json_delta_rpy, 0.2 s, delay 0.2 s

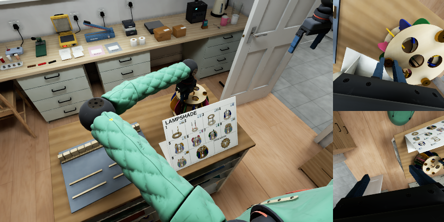R 630 -393 536, 0 0 -100, 0 100 0, 110. L 799 51 187, 0 0 -100, 37 -93 0, 23. Base. Camera 107 410 970, 61 -22 -76, -31 -95 3

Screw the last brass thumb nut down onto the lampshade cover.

{"left": {"position": {"x": 0.0, "y": 0.1, "z": 0.0}, "rotation": {"roll": -0.7, "pitch": -0.1, "yaw": -23.2}, "grip": 0.11}}
